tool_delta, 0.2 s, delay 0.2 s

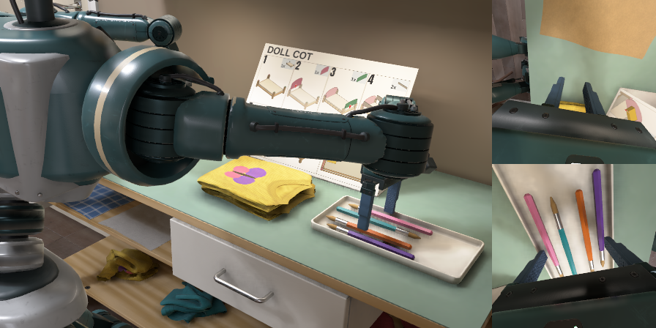R 268 533 935, -8 99 -9, -62 -13 -77, 110. L -176 439 1217, 0 100 1, 65 0 76, 36. Base. Camera 568, 1 41 91, 100 -1 0

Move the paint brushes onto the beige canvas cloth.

R500501509500500501501 B500500500
